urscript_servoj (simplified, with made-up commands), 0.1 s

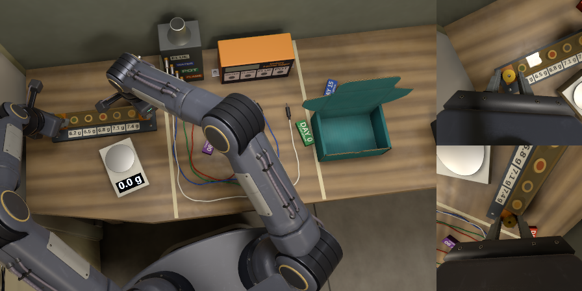R joints -27 64 -1 60 -18 66 104, 564 48 886, 0 1 -100, 93 37 0, 36. L joints 5 42 -11 81 7 39 119, 608 277 890, 30 -22 -93, -65 -76 -3, 36. Torso joints 502. Base. Camera 109 -14 1965, 26 -9 -96, -32 -95 0
right: servoj([-0.4760, 1.1212, -0.0194, 1.0527, -0.3176, 1.1459, 1.8208])
right: rq_move(172)
left: servoj([0.0900, 0.7348, -0.1871, 1.4086, 0.1291, 0.6841, 2.0729])
left: rq_move(171)
set_torso([0.502])
set_base([0.000, 0.000, 0.0000])

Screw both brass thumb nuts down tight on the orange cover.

right: servoj([-0.4366, 1.1223, 0.0666, 1.0538, -0.4046, 1.1612, 1.3958])
left: servoj([0.0055, 0.7992, -0.2635, 1.2904, 0.0321, 0.8542, 2.1176])
set_base([0.000, 0.000, 0.0003])
